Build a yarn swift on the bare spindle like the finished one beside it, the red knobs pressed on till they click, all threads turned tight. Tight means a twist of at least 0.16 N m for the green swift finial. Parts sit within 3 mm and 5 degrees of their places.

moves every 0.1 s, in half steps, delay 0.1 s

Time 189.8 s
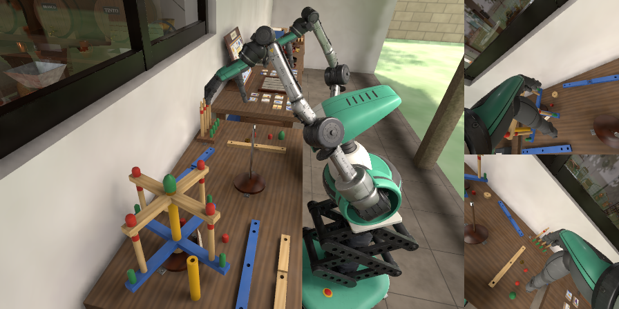C533 R556583553500600501400500498096t515488623i521606624m504606625r487607622l472604602e630598573 L501585459500600500600500501096t515512623i521394624m504394625r487393622l472396602e575599434

hold
R503494501 L503494501
R504484500e501488506 L506482499e512480504
R509470499501500502500e505472511 L509466499499500503500e513466502
R511456498499500503500e509458511 L509452499e515452502
R509450499e509450506 L514440500499500503500e524444504
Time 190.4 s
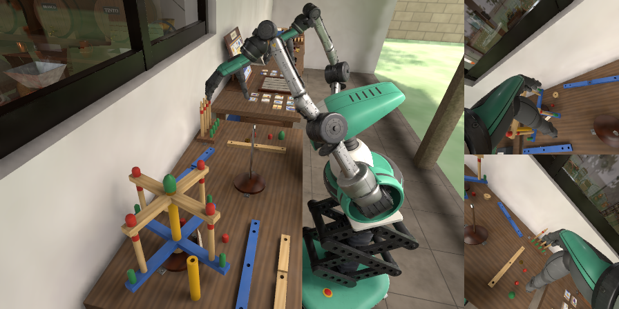C533 R558575553499600500400499498096t515488623i521606624m504606625r487607622l472604602e631593574 L503577459498600500600502501096t515512623i521394624m504394625r487393622l472396602e578593435

R503442501e508440502 L532410502501500506500e539428502
R501442502e509438499 L546390502501500509500e546424502
R500450500e511442503 L548394501499500510500e543428501
R502452499501500502500e511446503 L546402502499500506500e540430501
R498456501e512448504 L542410502499500506500e538434500
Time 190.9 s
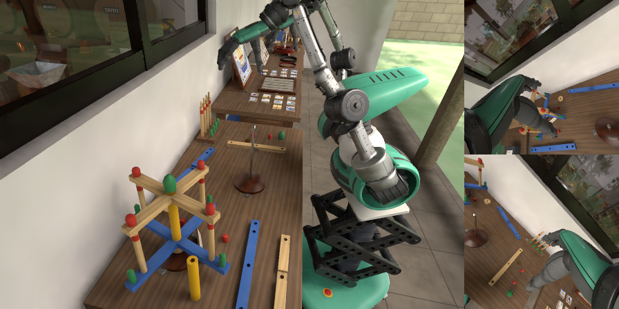C533 R559562553499600500400499498096t515488623i521606624m504606625r487607622l472604602e634578575 L513554459490599500599510501096t515512623i521394624m504394625r487393622l472396602e589574435

R497454499e510446501 L543406501499500506500e540434501
R497456499e510446501 L540410501499500506500e538436500
R500452500e509446499 L543408501499500506500e538436500
R498456501e508448502 L539416502500498504500e533438500
R497454499500500500500e506446499 L540416501500498504500e533438500
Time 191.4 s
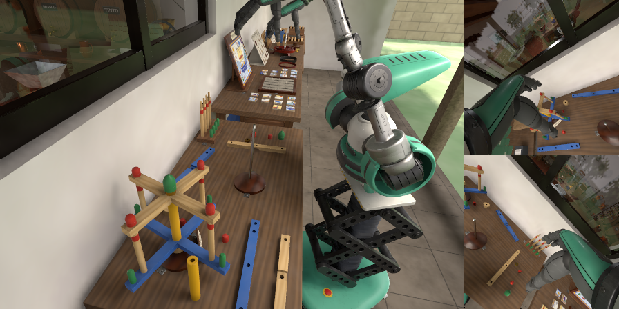C533 R558550553499600501400499498096t515488623i521606624m504606625r487607622l472604602e636563575 L525531459482598500598518501096t515512623i521394624m504394625r487393622l472396602e599557435

R496456500e504446500 L538418500499500503500e533440500
R496456500e503448498 L538418500498500504500e533440500
R496460500499500498500e503450501 L534424502499500503500e529442501
R496466500e505454504 L528436504499500503500e522448501
R496476500e504464507 L517456501e507462500
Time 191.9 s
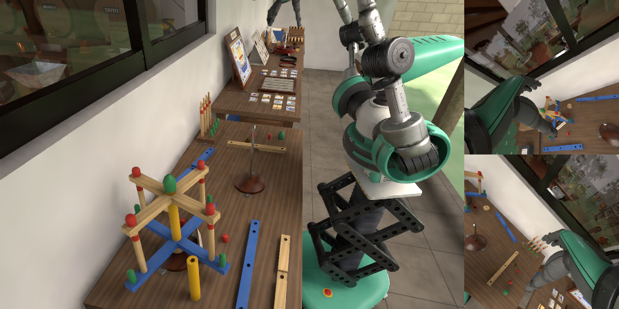C533 R557539553500600500400500498096t515488623i521606624m504606625r487607622l472604602e637549576 L534511459477597500597523501096t515512623i521394624m504394625r487393622l472396602e606541435

R494490499e500482504 L507478500e500482500
Re496496500 Le498498501
hold
R500496500
hold
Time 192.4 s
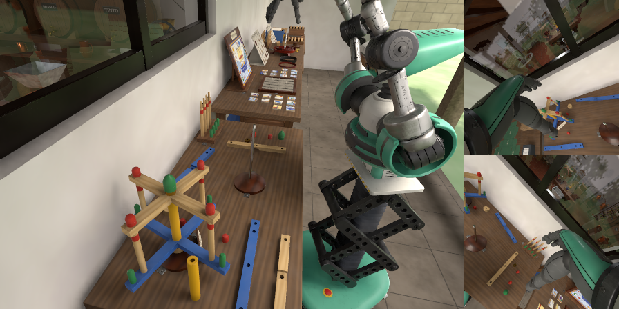C533 R556539553500600500400500498096t515488623i521606624m504606625r487607622l472604602e637547577 L534509459478597500597522501096t515512623i521394624m504394625r487393622l472396602e606539435

hold
B503500494
B511498479
B521496461
B528495447
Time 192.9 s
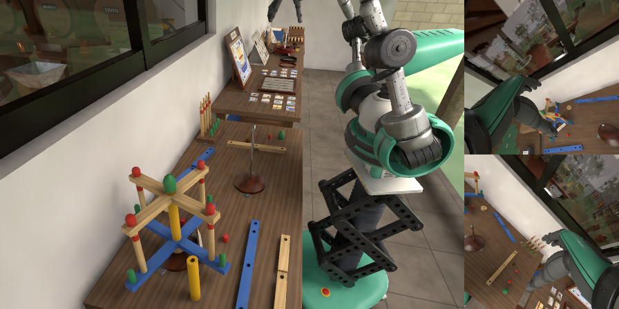C533 R558537558499600501400499504096t515488623i521606624m504606625r487607622l472604602e639547578 L532508466477597502597523496096t515512623i521394624m504394625r487393622l472396602e600539438

B531495441
B529495445
B523496457
B512498476
hold
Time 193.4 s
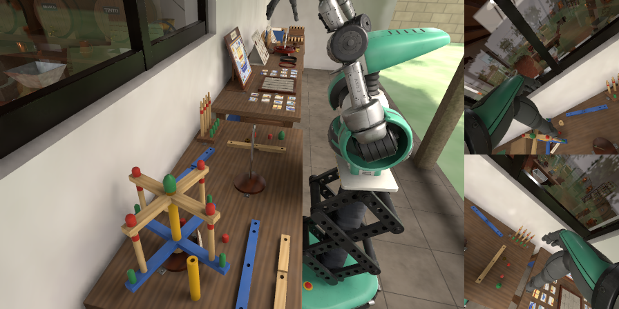C533 R558539576500600500402500520096t515488623i521606624m504606625r487607622l472604602e644547581 L517509490478598505595522479096t515512623i521394624m504394625r487393622l472396602e582539450

hold
hold
hold
hold
hold
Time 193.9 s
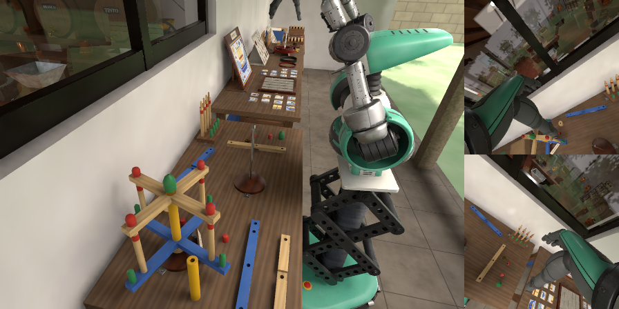C533 R560538575500600500402500520096t515488623i521606624m504606625r487607622l472604602e644547580 L519509489478597505595523479096t515512623i521394624m504394625r487393622l472396602e583539449

hold
hold
hold
hold
hold
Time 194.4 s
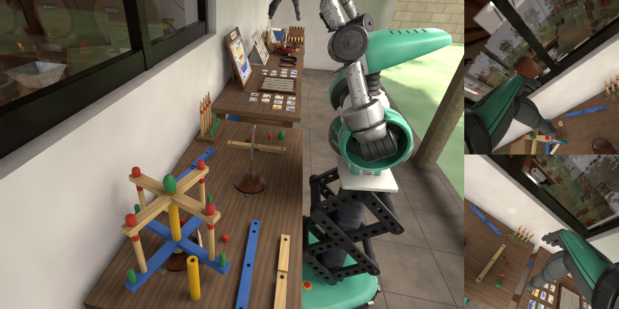C533 R560538575500600500402500520096t515488623i521606624m504606625r487607622l472604602e644547580 L519509489478597505595523479096t515512623i521394624m504394625r487393622l472396602e583539449

Lr500502501
Li501500500m501500500r500525500l501510505
Li502500500m502500500r501555484l504540505
Lr502560458l507562484
Li502500500r502540445l506553457
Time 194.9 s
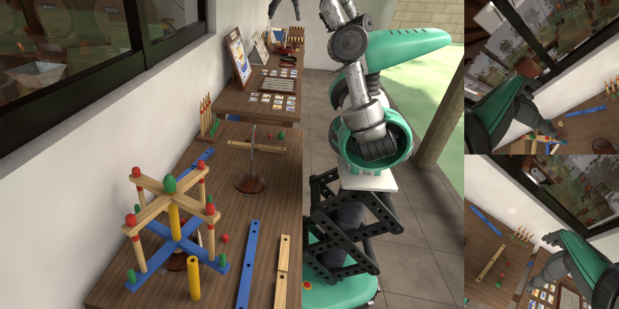C533 R560538575500600500402500520096t515488623i521606624m504606625r487607622l472604602e644547580 L518509489478597505595523479096t515512623i523395624m506394625r488446606l476435607e583539449

Lr501514461l503526455
Lr501502483l500503472
Lr501500496l500500493
R499502498 L496500500501502502500t500497501i500503501m500503500l501500496e486506500
R493512497497496502500 L482500502506506506500t500494502i500506502r500500499l501500497e441528497
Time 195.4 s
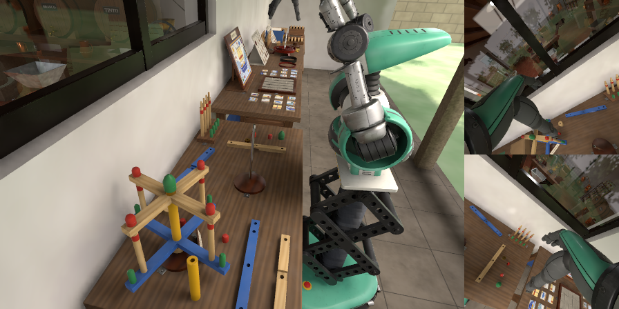C533 R560539575500600500402500520096t515488623i521606624m504606625r487607622l472604602e644547581 L518509489477597506595524479096t515511623i524396625m506395625r490460567l479462561e582539449

R483522496494490501500 L466504502511510507500t500480504i499512503m500510501r500500497e418544492
R475532494492488503500 L453510504515514509500t500497501i500503500m500504500r500500499e418548485
R463550490489482502500 L430514508521522515500t500498499i500501499m500504500e412560472
R455568488485474502500 L408522510530530521500t500501498i500501498m500505499r500500501e400576456
R447578486482470504500 L395534506534528521500t500493499i500509500m500510500e400590445
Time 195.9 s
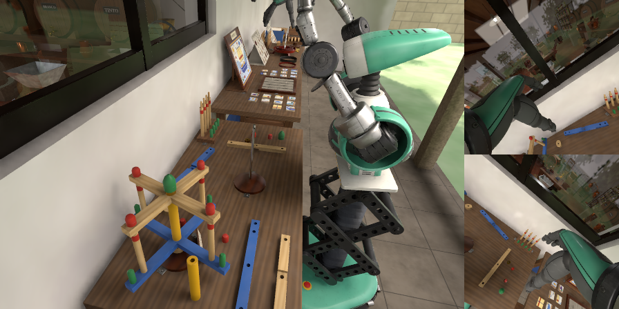C533 R553549573499600492400499506096t515488623i521606624m504606625r487607622l472604602e642554587 L503511492468591525587539469085t515502625i524403625m506402625r490460565l479461559e559553444

R443582484479468504500 L394550500535520518500t500496500i500503500m500503500e410600438
R440582483479468504500 L409566491530506514500t500479501i500511501m500511500r500499498l500500499e424604432
R443584484479468501500 L426584483527490509500t500497500i500503500m500503500r500500501l500500501e438606430
R444582486481470500500e480522513 L444596478521476503500t500488499i500506500m500507499r499500500l500500499e455604439
R444580486480470498500e456524516 L457600473516468499500t502474494i499514498m500515497r500500498l500499498e467600459
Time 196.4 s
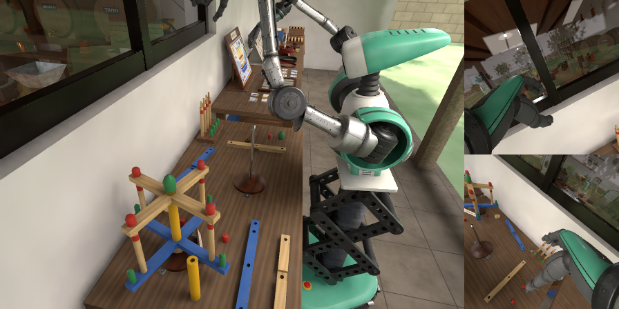C533 R538571568502596473403496478096t515488623i521606624m504606625r487607622l472604602e635563594 L481530490458579546581555481062t515489625i523413626m506413625r490460566l479461559e541580428

R446578484480470498500e446528515 L467600469513464499500t500505499i500499499m500499500r500500501l500500501
R448578488482472497500 L467602469512460500500r500500501l500500501
R456562490485476498500 L466604472512460500500
R469542491490484499500 L467602469512460500500
R485522495496492500500 L468604468512460500500
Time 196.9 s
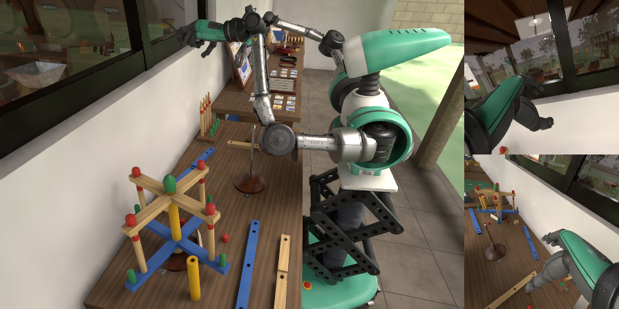C533 R526588564512591461410494457096t515488623i521606624m504606625r487607622l472604602e622568596 L471557482444573538582555516066t515494624i523412625m506412625r490460566l478461559e537603420

R498506497 L470602467510462501500
L470604467509464499500
L471606469510466496500e512556481
L473608465507470493500e513550480
L477608463508474490500e516548481
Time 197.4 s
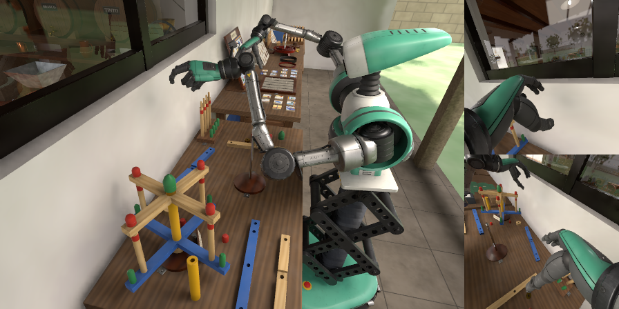C533 R525589564512591461410493456096t515488623i521606624m504606625r487607622l472604602e621568596 L463584473435572525573551545067t515494624i523412625m506412625r490460566l478461559e540620415

L478606462508478486500
L481606462507480484500
L482606459508482483500
L484606458508482483500e520538483
L484606458508482483500e520534483
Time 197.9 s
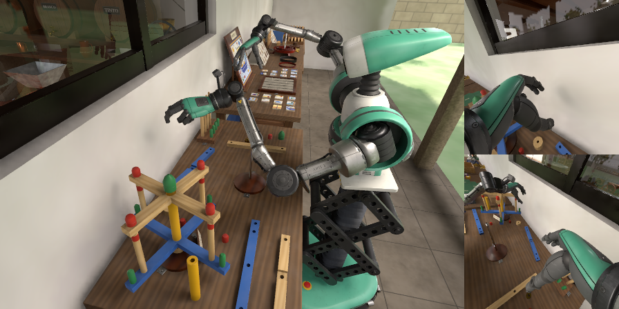C533 R525588564512591461410493456096t515488623i521606624m504606625r487607622l472604602e621568596 L458616462442579519569536563067t515494624i523412625m506412625r490460566l478461559e545632410

L482606459508482483500e519534486
L482608459511482484500e520534490
R500498500 L482606459511482484500e521532492
L484604458511484484500e519528493
L484606458511484484500e518526496
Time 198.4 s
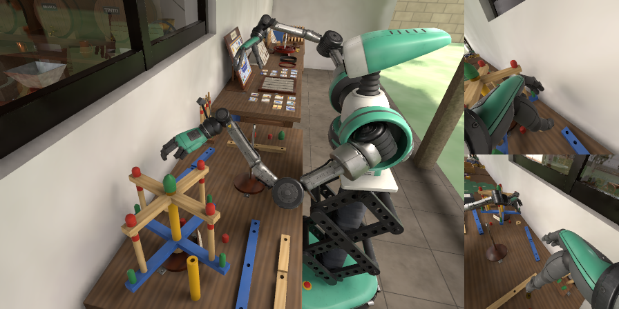C533 R525588564512591461410493456096t515488623i521606624m504606625r487607622l472604602e621568596 L454644451451585518562519576067t515494624i523412625m506412625r490460566l478461559e551640408

L484608458512484485500e518524498
L484606458510482486500e515522502
L485606460511484488500e512520504
L484600463511484488500e510516505
L487582468510488489500
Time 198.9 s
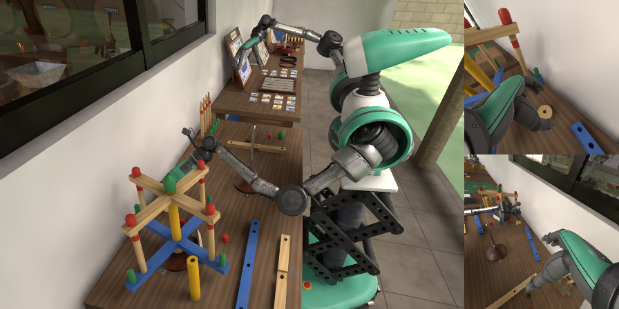C533 R525588564512591461410493456096t515488623i521606624m504606625r487607622l472604602e621568596 L449671441459589521552504585067t515494624i523412625m506412625r490460566l478461559e554646408

L492558476507490493500
L497530488505494497500
L500510496502498499500
hold
hold
hold
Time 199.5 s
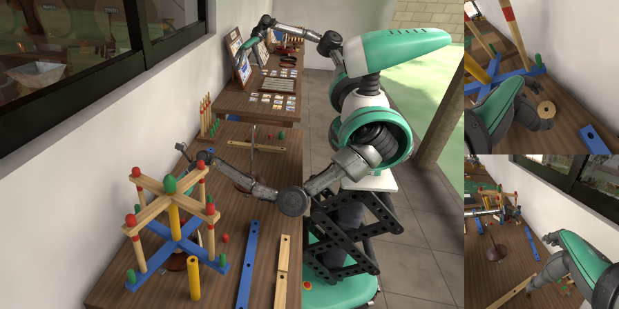C533 R525588564512591461410493456096t515488623i521606624m504606625r487607622l472604602e621568596 L449677438460589522549500587067t515494624i523412625m506412625r490460566l478461559e555647409

hold
L500496500
hold
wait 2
L499524503
L498548504t500496500i500504500m500503500
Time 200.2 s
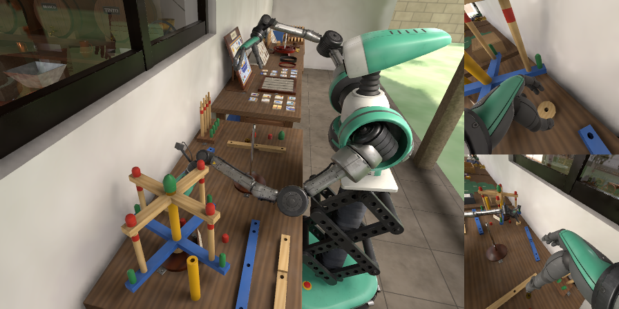C533 R525588564512591461410493456096t515488623i521606624m504606625r487607622l472604602e621568596 L449678439460589522549500587067t515494624i523412625m506412625r490460566l478461559e555647409

L500558504t500495500i500503500m500501500
L501548502500502500500t500488500i500506501m500505500r500500498l501500499
L502530499t500498500i500501500m501500500r500499500l501500500
L500510500t500492500i500505500m500505500r500500499l500500499
L500500500t500504500i500499500m500501500r500500501l500500501
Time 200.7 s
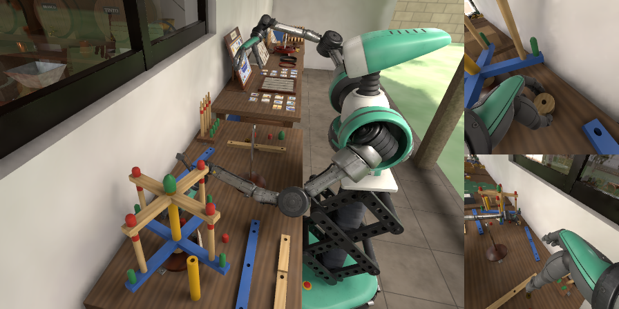C533 R525588564512591461410493456096t515488623i521606624m504606625r487607622l472604602e621568596 L449689439461589522550500587055t515486624i523417625m506416625r490460565l479461559e556649411

Lt500499500i500503500m500503500
Lt500497500i500505500m500505500
Li500505500
Li500505500m500505500
Lt500496500i500505500m500505500
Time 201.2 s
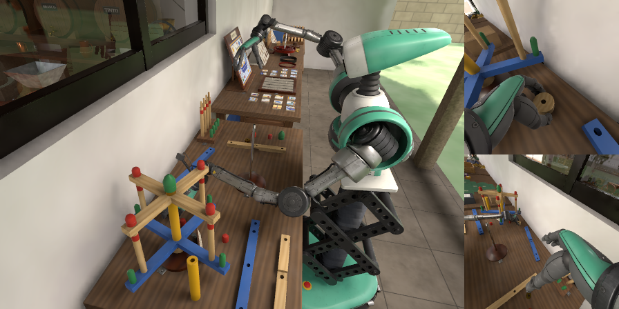C533 R525588564512591461410493456096t515488623i521606624m504606625r487607622l472604602e621568596 L449689439461589522550500587046t515483624i524423625m506423625r490460566l479461560e556649411

Lt500501500i501500500m500502500
Lt500492499i500503500m500503499r500500499l500500499
Lt501484497i499506499m500506498r500500497l500500497
L500496500t501478495i499510498m500509497l501500497
L500486500r500500497
L500476500t502479496i499512498m500511497r500500497l501499498
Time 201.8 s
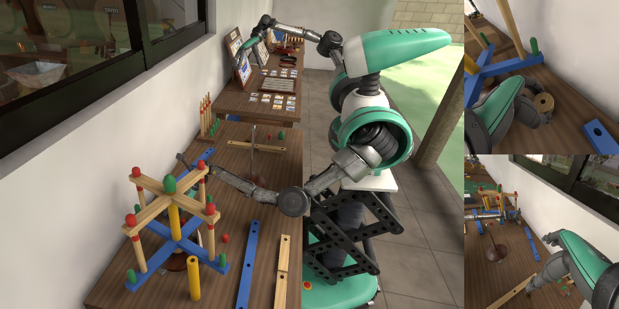C533 R525588564512591461410493456096t515488623i521606624m504606625r487607622l472604602e621568596 L448687439461589522550500587042t515481624i524424625m506424625r490460563l479461557e556649411

L500472500l501500498
L502472499r500500497l500500498
L500482500r500500497l500500498
hold
L501500502r500499497l500499498
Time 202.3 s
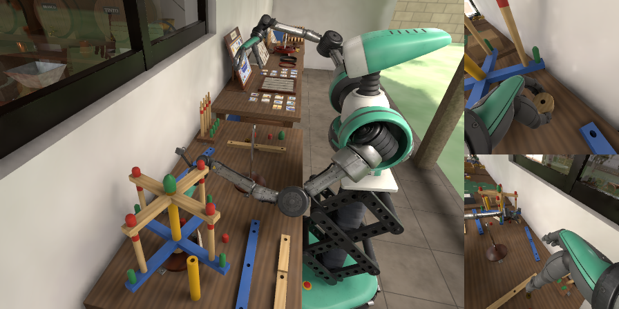C533 R525588564512591461410493456096t515488623i521606624m504606625r487607622l472604602e621568596 L448683439461589522550500587041t515481624i524425625m506424625r490460559l479460554e556648410

hold
L504496502
L517480508499510498500t502479495r499499499l500499499
L532462518499520498500e513502464
L549444526499532498500e518502449
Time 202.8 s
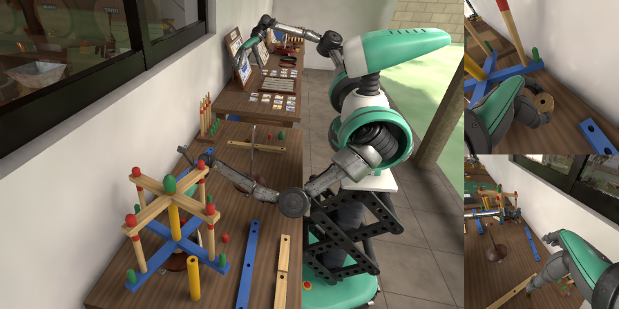C533 R525588564512591461410493456096t515488623i521606624m504606625r487607622l472604602e621568596 L453678442464590525558500582041t515481624i524425625m506424625r490459557l478459552e557648407

L561430533501540497500r500498499l500499499e520498445
L568424538500544496500
L569420539500546496500
L570420541500546496500
L569420542498546497500
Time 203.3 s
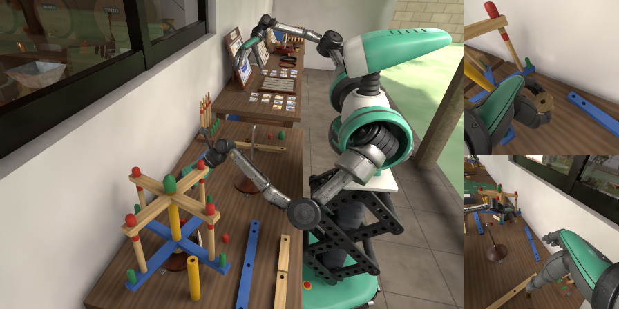C533 R525588564512591461410493456096t515488623i521606624m504606625r487607622l472604602e621568596 L469660451477591535582499557041t515481624i524425625m506424625r490457556l478458551e561647395

L569420542498546497500
L568420540500548496500
L568420540500548496500e488474484
L569420542498546497500
L569418542498546497500
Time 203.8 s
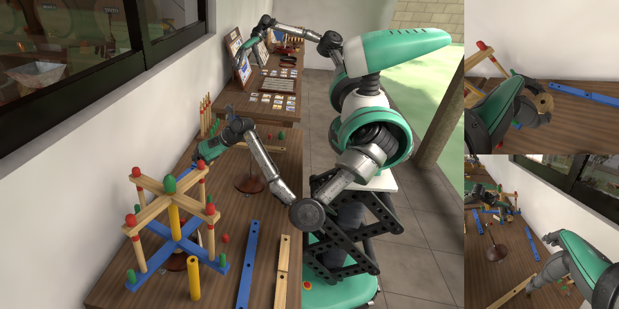C533 R525588564512591461410493456096t515488623i521606624m504606625r487607622l472604602e621568596 L488640462495592540598497520041t515481624i524425625m506424625r490457556l478458551e559642391

L569418542498546497500
L570420544499546498500
L570420544499546498500
L570418544497546499500e463454521
L570418544497548499500e463432504
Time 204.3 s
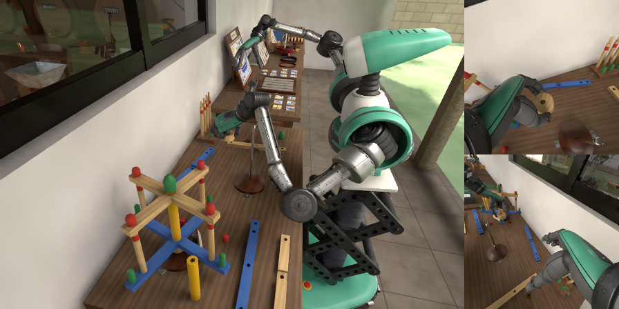C533 R525588564512591461410493456096t515488623i521606624m504606625r487607622l472604602e621568596 L508618474513593535597496476041t515481624i524425625m506424625r490457556l478458551e551634395

L570418544496548498500e464424503
L569426542499546498500e469428507
L567456539504546500500e485466507
L561494530511546498500e503508501
L542526519512538497500t503479495
